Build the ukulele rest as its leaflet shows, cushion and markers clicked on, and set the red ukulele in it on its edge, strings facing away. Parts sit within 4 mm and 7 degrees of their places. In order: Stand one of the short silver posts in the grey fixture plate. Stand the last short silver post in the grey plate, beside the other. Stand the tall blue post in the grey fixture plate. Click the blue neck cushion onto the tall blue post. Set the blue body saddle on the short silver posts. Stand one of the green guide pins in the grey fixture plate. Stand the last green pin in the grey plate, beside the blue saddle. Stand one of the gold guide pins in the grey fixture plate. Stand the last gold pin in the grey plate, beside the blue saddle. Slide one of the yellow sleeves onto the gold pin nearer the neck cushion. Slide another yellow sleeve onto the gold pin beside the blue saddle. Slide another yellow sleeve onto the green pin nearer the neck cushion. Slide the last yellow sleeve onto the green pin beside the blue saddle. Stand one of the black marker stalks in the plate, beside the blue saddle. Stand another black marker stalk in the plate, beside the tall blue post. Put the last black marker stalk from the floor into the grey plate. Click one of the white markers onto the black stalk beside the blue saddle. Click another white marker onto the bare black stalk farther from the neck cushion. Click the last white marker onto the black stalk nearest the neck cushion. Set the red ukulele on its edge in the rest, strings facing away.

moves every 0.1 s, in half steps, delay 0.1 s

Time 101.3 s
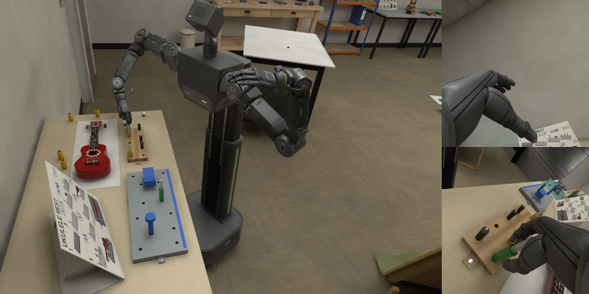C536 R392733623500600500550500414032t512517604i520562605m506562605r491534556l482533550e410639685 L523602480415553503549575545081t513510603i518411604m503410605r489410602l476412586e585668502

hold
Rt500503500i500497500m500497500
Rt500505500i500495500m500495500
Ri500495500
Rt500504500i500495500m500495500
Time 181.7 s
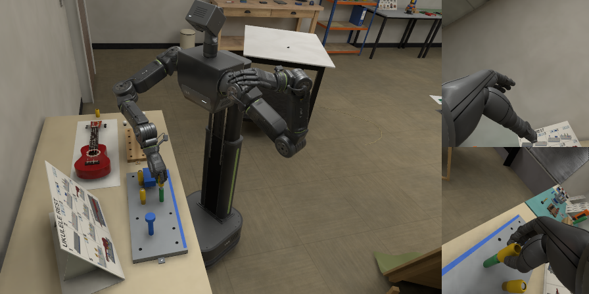C536 R459718491503600502551500414016t512522604i521549605m505551605r491536547l482535543e407666574 L523602479415553503549575545081t513510603i518411604m503410605r489410602l476412586e585668502

R500514502
R499512504
R499512504
R499512504
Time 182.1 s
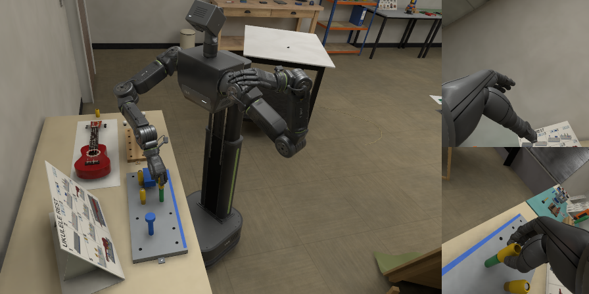C536 R459720491503600502551500414016t512522604i521549605m505551605r491536547l482535543e408667574 L523602479415553503549575545081t513510603i518411604m503410605r489410602l476412586e585668502

R499512504
R502512502
R502508502
R502504502
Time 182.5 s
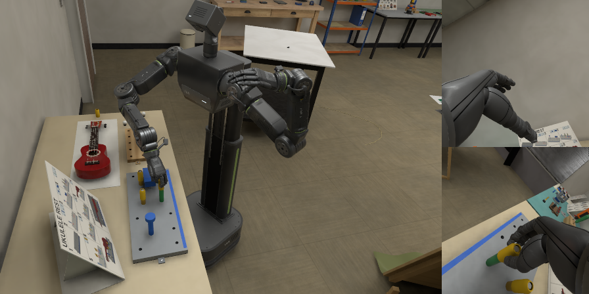C536 R459723491503600502551500414016t512522604i521549605m505551605r491536547l482535543e409668574 L523602479415553503549575545081t513510603i518411604m503410605r489410602l476412586e585668502

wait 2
R499500504t503513497i497491497m500496499
R499498504t500502500i499498500m500499500
Rt500499500i500501500m500501500
R500496502t500499500i501501500m500502500
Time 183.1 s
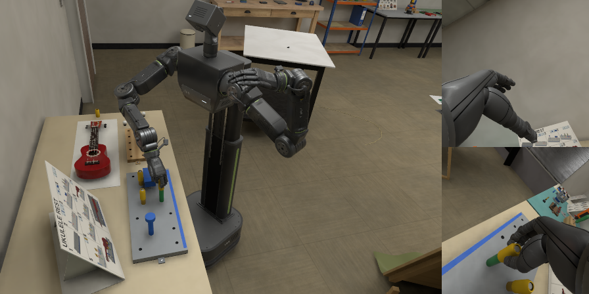C536 R459723491503600502551500414017t512521604i521550605m505552605r491536547l482535543e409668574 L523602479415553503549575545081t513510603i518411604m503410605r489410602l476412586e585668502

Rt500499500i500502500m500503500
R500492502t500498500i500502500m500503500
R501474504t500493500i500510500m500508500r500499502l500500501
R499456506t501492500i499512500m500510500r500499503l500499503
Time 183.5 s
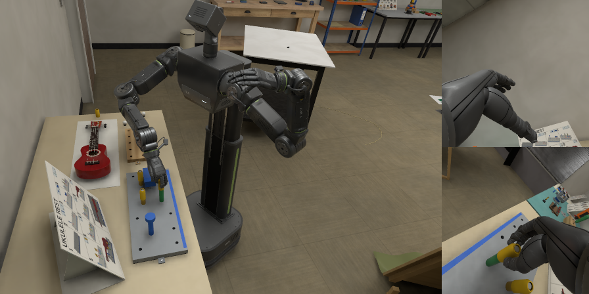C536 R459722491503600502551500414021t512519605i521553605m505554605r491536547l482535543e409668574 L523602479415553503549575545081t513510603i518411604m503410605r489410602l476412586e585668502

R491446512500504500500t501496500r500498506l501497504
R479450522500508500500r500500504l501498504
R454460543500518500500r500500502l500500503e452474541
R433472565500528500500r500500502l500500502
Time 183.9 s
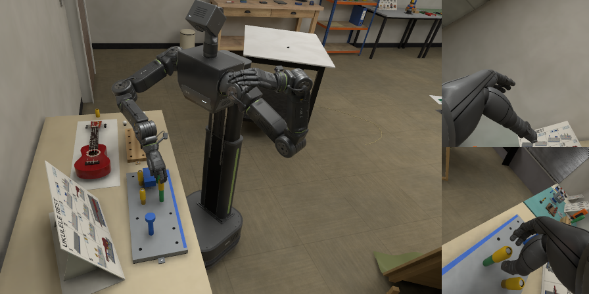C536 R458714492503600502549500413038t513513605i521564606m505564605r491534552l482533547e405665575 L523602479415553503549575545081t513510603i518411604m503410605r489410602l476412586e585668502

R415480584500534500500l500500502
R407486593500538500500
R403490598502540500500r500500502
R403494600502542500500l500500501
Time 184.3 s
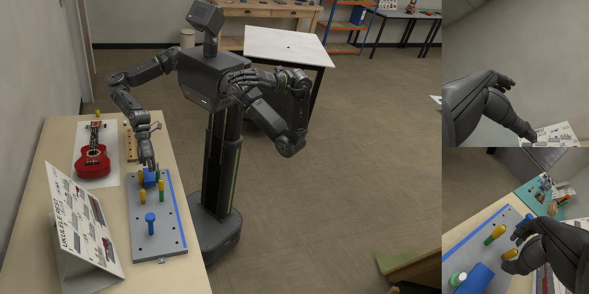C536 R444710504503600500532499405038t513514605i520564606m505564605r492534554l482533549e394662589 L523602479415553503549575545081t513510603i518411604m503410605r489410602l476412586e585668502

R405498602502542500500
R406500605502542500500e466488622
R408500607502540500500
R408500607502540500500
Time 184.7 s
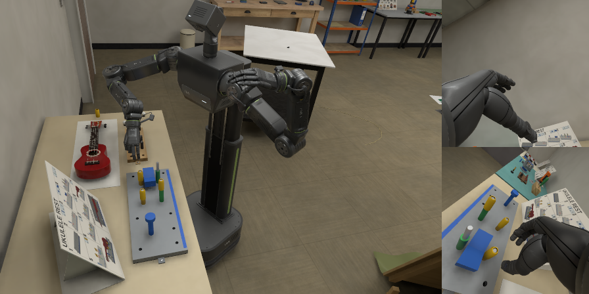C536 R427710522503600500507499400038t513514605i520564606m505564605r492534555l482533550e386662610 L523602479415553503549575545081t513510603i518411604m503410605r489410602l476412586e585668502

R410502607502542500500
R411504608502542502500
R411506610502542502500
R413506610502542502500
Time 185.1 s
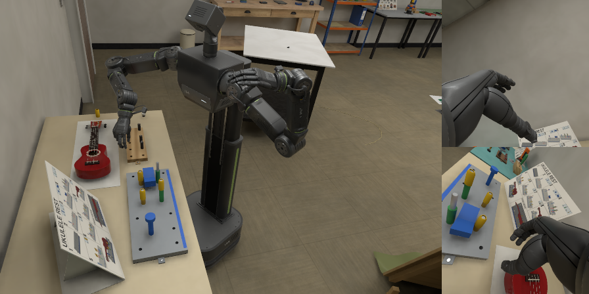C536 R411710540503600499482500402038t513514605i520564606m505564605r492534555l482533550e384659633 L523602479415553503549575545081t513510603i518411604m503410605r489410602l476412586e585668502

R415506613502542500500
R417508613502542500500
R418508613502542500500
R420508614502542500500
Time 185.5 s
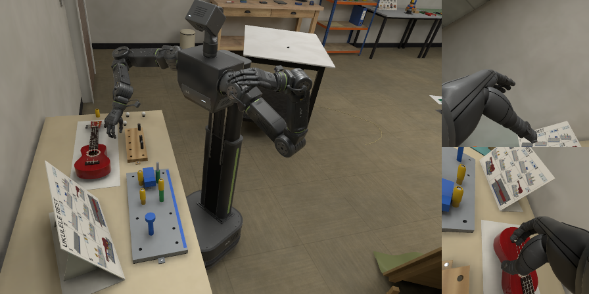C536 R396711559502600499458500409038t513514605i520564606m505564605r492534555l482533550e388654654 L523602479415553503549575545081t513510603i518411604m503410605r489410602l476412586e585668502

R422508614502542500500
R424510615502542502500
R426510617502542502500
R428510618502540502500
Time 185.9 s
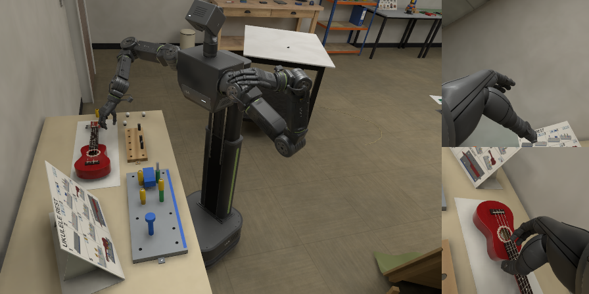C536 R381712579502600499436500423038t513514605i520564606m505564605r492534555l482533550e395646670 L523602479415553503549575545081t513510603i518411604m503410605r489410602l476412586e585668502

R430512618502540500500
R432514618502542500500e543466548
R434514619502542500500e542472542
R436514619500542502500
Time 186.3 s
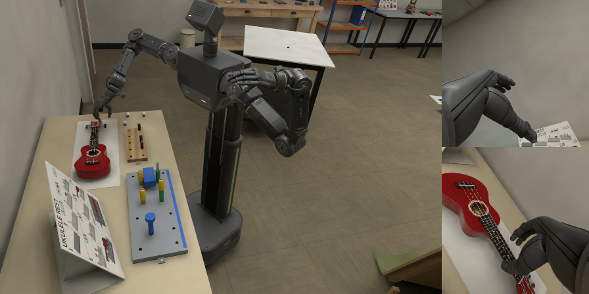C536 R369715599501600499419500442038t513514605i520564606m505564605r492534555l482533550e403638679 L523602479415553503549575545081t513510603i518411604m503410605r489410602l476412586e585668502

R437516622502540502500
R437520622502540500500
R439520622502540500500
R441522622502542500500
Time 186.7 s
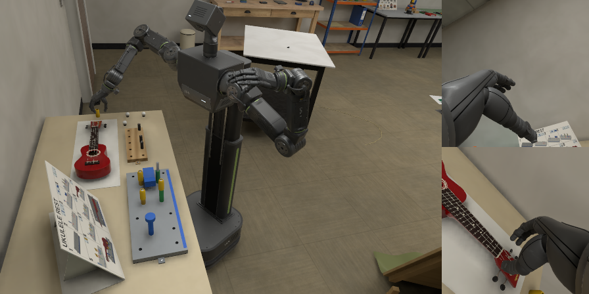C536 R357718620500600499407500464038t513514605i520564606m505564605r492534555l482533550e410633685 L523602480415553503549575545081t513510603i518411604m503410605r489410602l476412586e585668502

R443526621502542502500
R445530621502540500500
R448534618502538500500
R451538612502536500500
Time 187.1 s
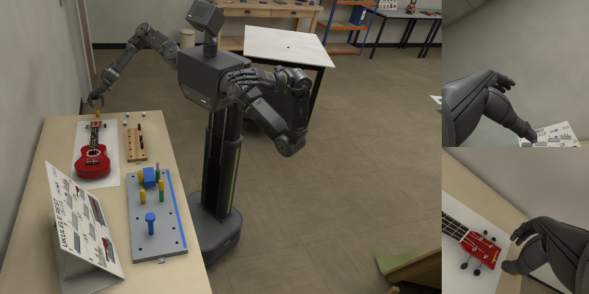C536 R346722642500600500401500488038t513514605i520564606m505564605r492534555l482533550e412632686 L523602480415553503549575545081t513510603i518411604m503410605r489410602l476412586e585668502

R459542596502532502500
R469544577502526502500
R481542551502516500500
R490536529502508500500
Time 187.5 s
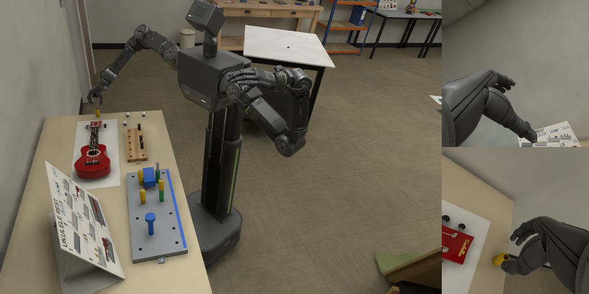C536 R338730659500600500400500508038t513514605i520564606m505564605r492534555l482533550e409634685 L523602480415553503549575545081t513510603i518411604m503410605r489410602l476412586e585668502

R496522511
R499510504
hold
hold
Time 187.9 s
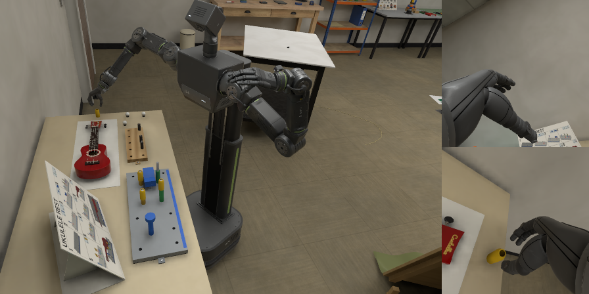C536 R337735663500600500401500512038t513514605i520564606m505564605r492534555l482533550e407637683 L523602480415553503549575545081t513510603i518411604m503410605r489410602l476412586e585668502

R502498500500502500500
hold
hold
R502514498
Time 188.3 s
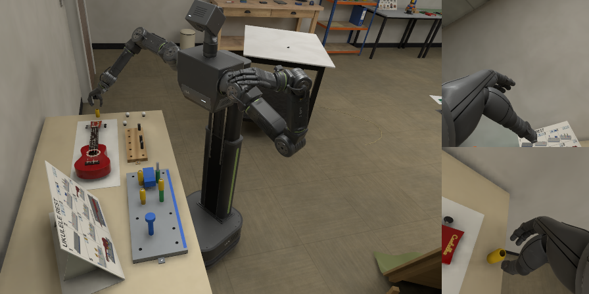C536 R337735663500600501401500512038t513514605i520564606m505564605r492534555l482533550e407637683 L523602480415553503549575545081t513510603i518411604m503410605r489410602l476412586e585668502

R503532497
R503546497
R501550496
R500542498
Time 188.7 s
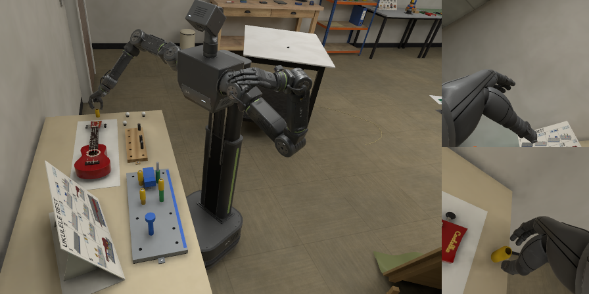C536 R337740663500600500401500512038t513514605i520564606m505564605r492534555l482533550e405639681 L523602480415553503549575545081t513510603i518411604m503410605r489410602l476412586e585668502

R502532500
R502516500500500502500
hold
R502500500
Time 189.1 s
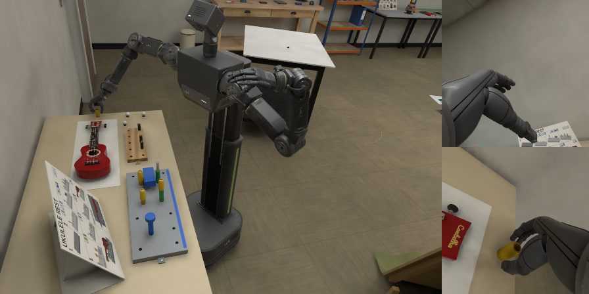C536 R337746663500600500401500512038t513514605i520564606m505564605r492534555l482533550e402643678 L523602480415553503549575545081t513510603i518411604m503410605r489410602l476412586e585668502

hold
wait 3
R502500498
R503500497
hold
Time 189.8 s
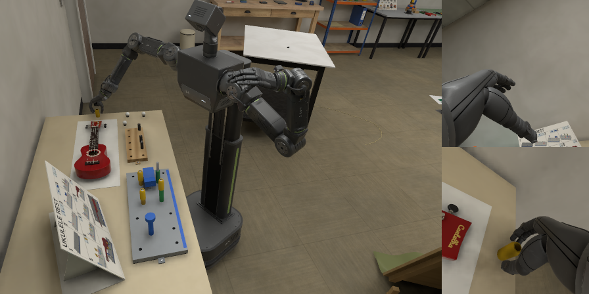C536 R337746662500600500401500512038t513514605i520564606m505564605r492534555l482533550e402643678 L523602480415553503549575545081t513510603i518411604m503410605r489410602l476412586e585668502

hold
hold
Rt500503500i499497500m500497500
Rt500505500i499494500m500495500
Rt500505500
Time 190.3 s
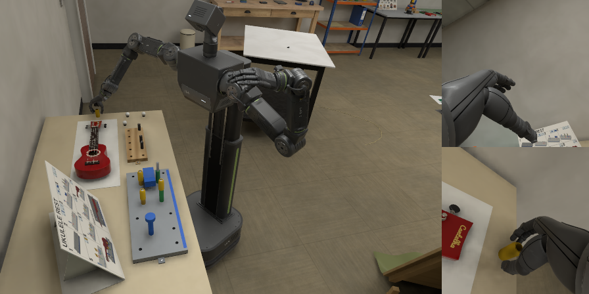C536 R337746662500600500401500512037t513514605i520564606m505564605r492534555l482533550e402643678 L523602480415553503549575545081t513510603i518411604m503410605r489410602l476412586e585668502

Rt500505500i500494500m500495500
Rt500504500i500494500m500495500
Rt500504500i500494500m500495500
Rt500504500i500494500m500495500
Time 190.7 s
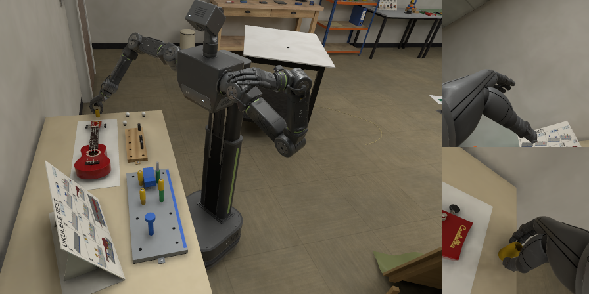C536 R337746662500600500401500512025t513520605i520557606m505558605r492534555l482533550e402643678 L523602480415553503549575545081t513510603i518411604m503410605r489410602l476412586e585668502

Rt500505500i500494500m500495500
Rt499500500i500499500m500495500
Rt500508498i500496498m500497498
Rt501516495i499493497m500495497r500500498l501500498
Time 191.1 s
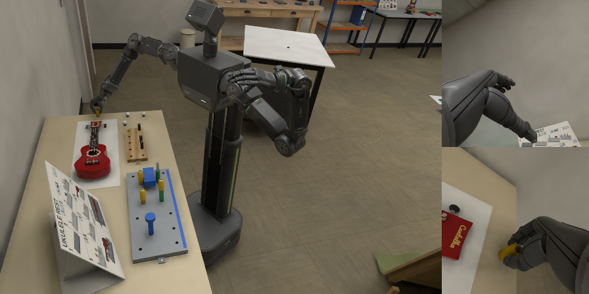C536 R337746662500600500401500512019t513521605i520552606m505553606r492534555l482533550e402643678 L523602480415553503549575545081t513510603i518411604m503410605r489410602l476412586e585668502

Rt502520494i499491497m500494497
R502496500t501515496i499493498m500494498r500500498
R503476497500498500500t501515496i498492498m500493497r500500498l501500498
R504454489500496500500m500492497r500500498
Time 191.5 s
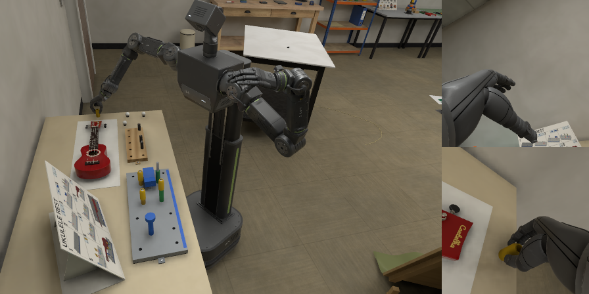C536 R337746662500600500401500512015t513524604i520551605m505554605r492534553l482533548e402643678 L523602480415553503549575545081t513510603i518411604m503410605r489410602l476412586e585668502

R508432465498488500500r500500498l501500498
R511420437498480500500i499492497r500500498l500500498e531470529
R515420411500472500500t502517495i499491497m500491497r500500498
R521428392500466500500t502519493i499490496m500490496r500500498l500500498
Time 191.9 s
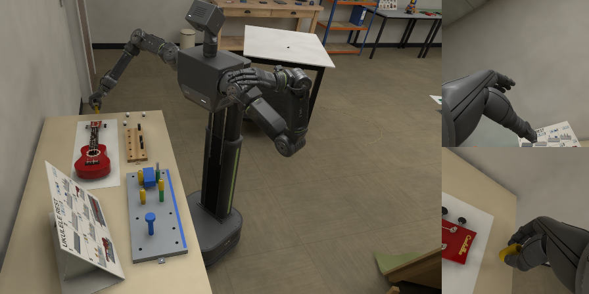C536 R338736657500600500400500506015t513524604i520551606m505553605r492534551l483533546e406638682 L523602480415553503549575545081t513510603i518411604m503410605r489410602l476412586e585668502

R525440383500462500500t503520493r500500498
R530448378498460500500r500501498l500501498
R535454376498458500500m499490495
R538458377498458500500
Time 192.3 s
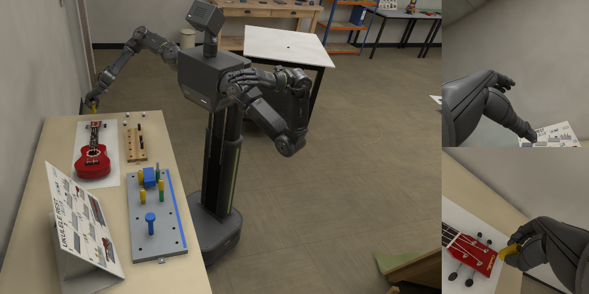C536 R342724637499600500401499485014t513525604i521550605m506553605r492534549l482533544e408636684 L523602480415553503549575545081t513510603i518411604m503410605r489410602l476412586e585668502

R540462378500456498500
R545464377500456498500r500501499l500501500
R551466378500454500500
R555468379498454500500t502517494i498492497m500492497
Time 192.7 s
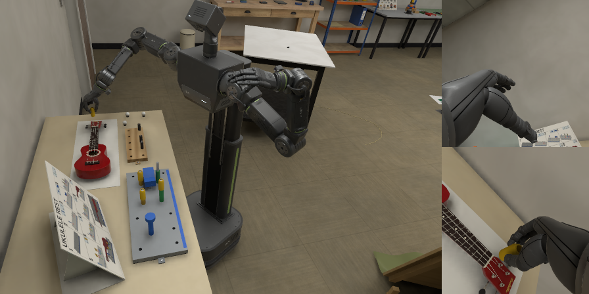C536 R349717615500600501409500459014t513525604i521550605m505552605r492535548l482534543e405637681 L523602480415553503549575545081t513510603i518411604m503410605r489410602l476412586e585668502

R560470382498454500500t502515495i498493498m500493497l500501499
R563472385498454500500t502517494i498492497m500492497
R567474388498454500500t502515495
R570476390498454500500t501513496i498493498m499493497
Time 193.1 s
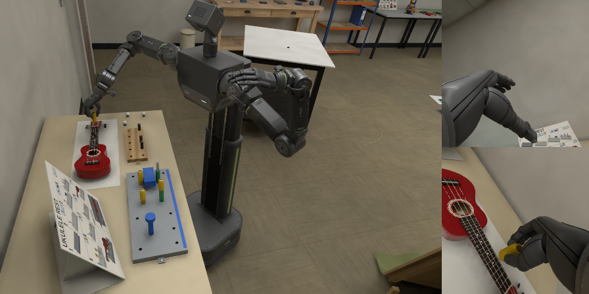C536 R359712593500600500424500436014t514525604i520550605m506553605r492536547l482535543e400641675 L523602479415553503549575545081t513510603i518411604m503410605r489410602l476412586e585668502

R576476392498454500500
R579478396500454500500t502515496e462524441
R585480400500454500500t501514496
R588480402500454500500
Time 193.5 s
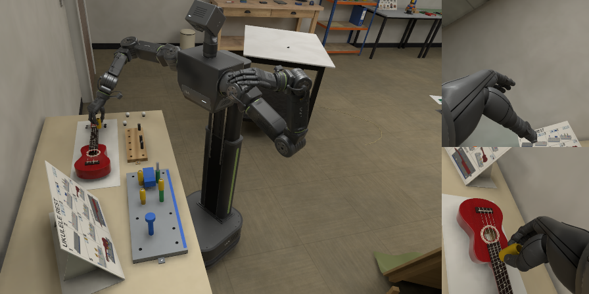C536 R372708574500600500445500417015t514524604i520551606m505553605r492536547l482535542e393646666 L523602479415553503549575545081t513510603i518411604m503410605r489410602l476412586e585668502

R594482406500452500500t501516495i499492497
R595484408498452500500t501514496i499493497
R601486411498454500500t501516495i499492497
R602486415498454498500t501518494i498491497m500492496
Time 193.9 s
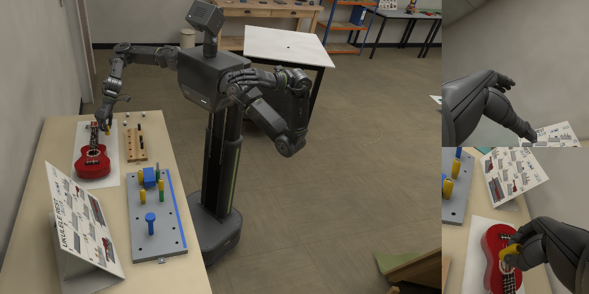C536 R388705557499600500471500404015t514524604i520551605m505553605r492536547l482535542e387651653 L523602479415553503549575545081t513510603i518411604m503410605r489410602l476412586e585668502

R607488419500454498500t501514496i499493498m500494497e478516403
R608490423500454500500t501515495m500493497
R614492426498454500500t501517494i499492497m500492497
R615494431498456500500t502519493i498490496m500491496
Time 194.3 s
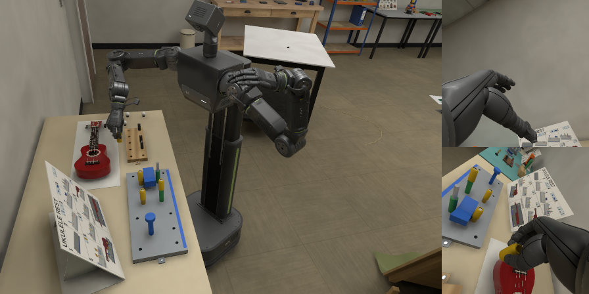C536 R407703542500600501499501400015t513524604i520551605m505553605r492536547l482535542e383654636 L523602479415553503549575545081t513510603i518411604m503410605r489410602l476412586e585668502

R618494435498456500500t502519493m500490496
R619496440500456500500
R618500444500458500500
R615504449498460498500e525510395
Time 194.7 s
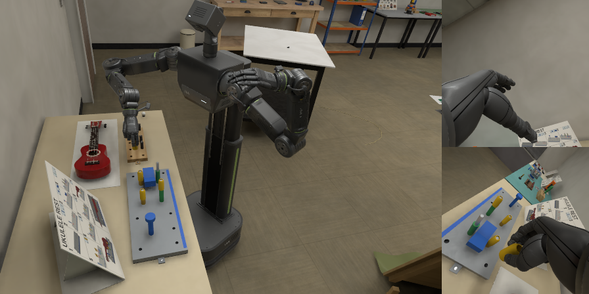C536 R428703529499600500526500403014t513525604i520550605m505553605r492536547l482535542e384658617 L523602479415553503549575545081t513510603i518411604m503410605r489410602l476412586e585668502

R603510459498466498500
R585514467498472500500
R559518480498480500500
R535520489498488500500
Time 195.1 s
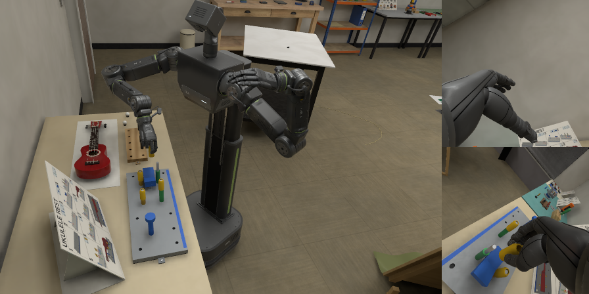C536 R446704521499600500546501411014t513525604i520550605m505553605r492536547l482535542e388660600 L523602479415553503549575545081t513510603i518411604m503410605r489410602l476412586e585668502

R515516497
Rt501512496i499493498m500493497r499501500
R501502504
Rt501513496
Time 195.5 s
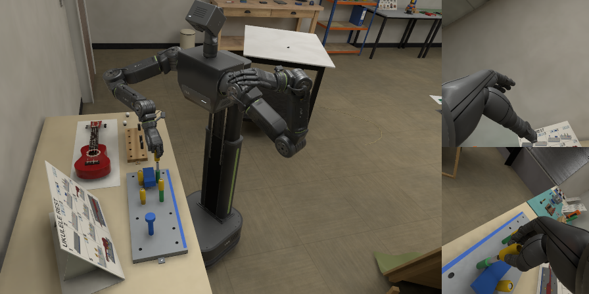C536 R451707519500600500551500414014t513525604i520550605m505553605r492536547l482535542e390662596 L523602479415553503549575545081t513510603i518411604m503410605r489410602l476412586e585668502

hold
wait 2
R497498503
hold
hold
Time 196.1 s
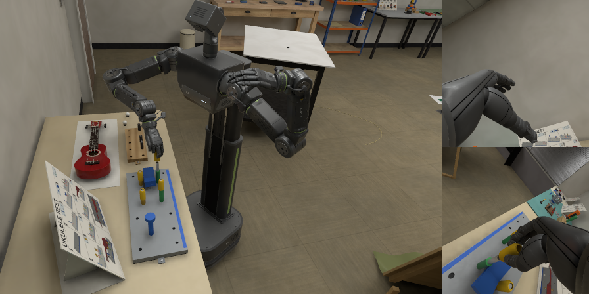C536 R451707519500600500551500414015t513524604i520550605m505553605r491536547l482535542e390662596 L523602479415553503549575545081t513510603i518411604m503410605r489410602l476412586e585668502

R499498504
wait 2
R501502504
R501506506
R503510507
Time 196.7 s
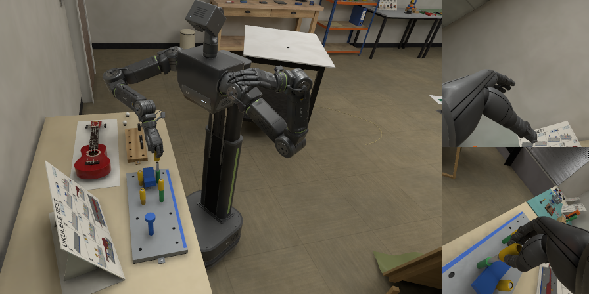C536 R451707519500600500551500414015t513524604i520550605m505553605r491536547l482535542e390662597 L523602479415553503549575545081t513510603i518411604m503410605r489410602l476412586e585668502

R503512507502500498500
R503512507
R501512506
R499512504
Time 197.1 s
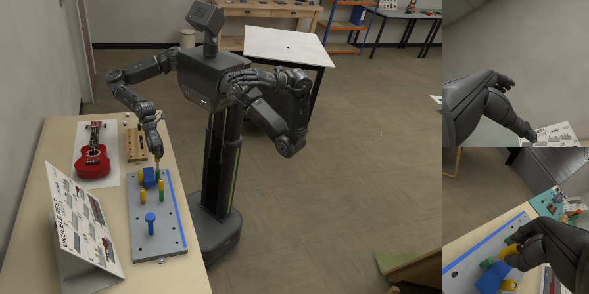C536 R451710520500600501551501414015t513524604i520550605m505553605r491536547l482535542e391663597 L523602479415553503549575545081t513510603i518411604m503410605r489410602l476412586e585668502

R499512504
R500512502
R502512502
R500514502
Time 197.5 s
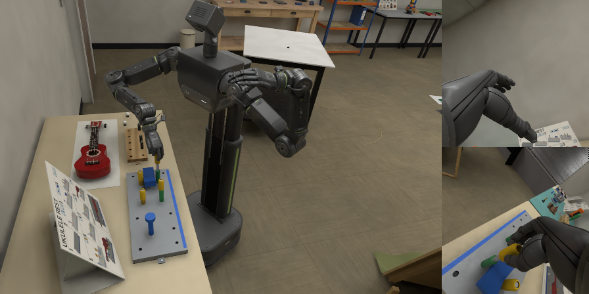C536 R451712520500600501551501414015t513524604i521550605m505553605r491536547l482535542e391664597 L523602479415553503549575545081t513510603i518411604m503410605r489410602l476412586e585668502

R500514502
R499514504
R501512504
R501512504
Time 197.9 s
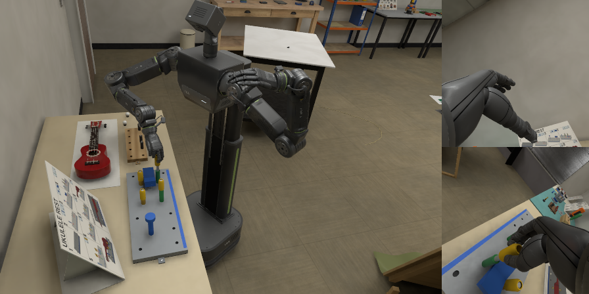C536 R451715520500600501551501414015t513524604i521550605m505553605r491536547l482535542e391666598 L523602479415553503549575545081t513510603i518411604m503410605r489410602l476412586e585668502

R500512502
R500512502
R500512502
R501514504
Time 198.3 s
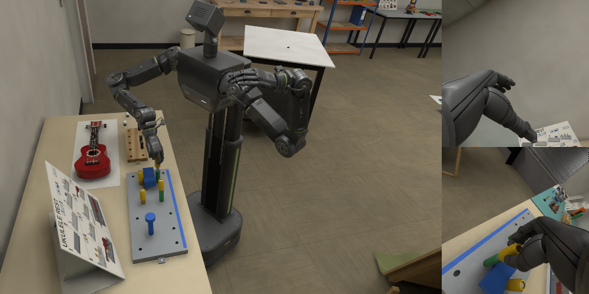C536 R451717520500600501551501414016t513524604i521550605m505553605r491536547l482535542e392667598 L523602479415553503549575545081t513510603i518411604m503410605r489410602l476412586e585668502

R499514504
R499514504
R500512502
R502512502
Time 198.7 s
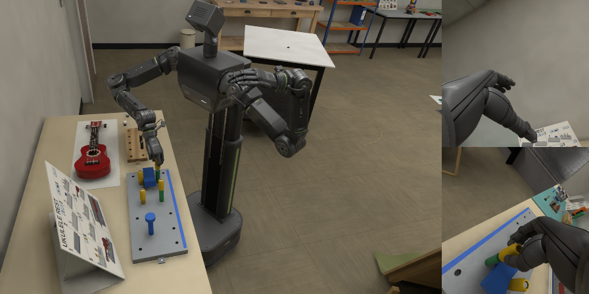C536 R451720520500600501551501414016t513524604i521550605m505553605r491536547l482535542e392669598 L523602479415553503549575545081t513510603i518411604m503410605r489410602l476412586e585668502

R502512502
R502512502
R499512504
R499510504
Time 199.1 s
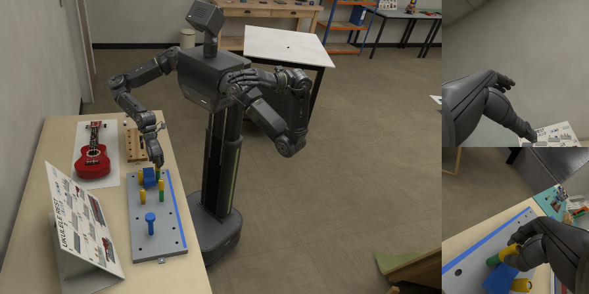C536 R451722520500600501551501414016t513524604i521550605m505553605r491536547l482535542e393670598 L523602479415553503549575545081t513510603i518411604m503410605r489410602l476412586e585668502

hold
hold
Rt503515496i498493497
hold
